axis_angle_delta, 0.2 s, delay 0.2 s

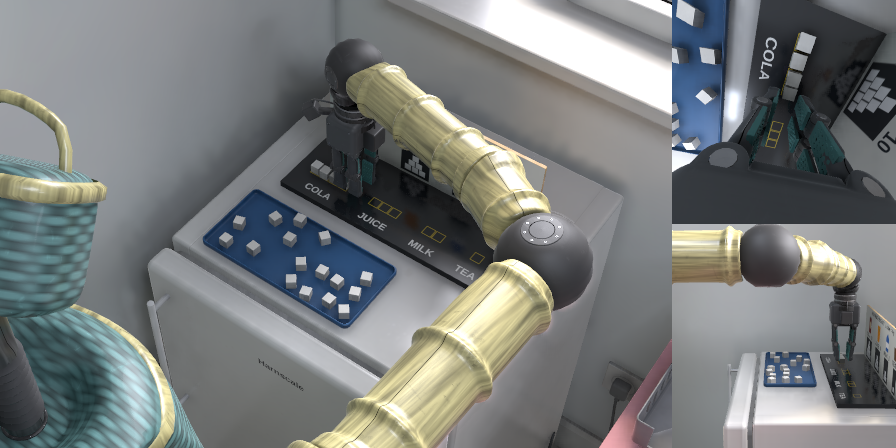R 807 150 903, 0 -1 -100, 100 -2 0, 24. Base. Camera -217 -559 2236, 53 38 -76, 59 -81 0

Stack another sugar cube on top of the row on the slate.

position: -5.0 -1.6 0.7; rotation: 0.00 -0.01 -1.00 14.7
base: 0.0 0.0 0.0
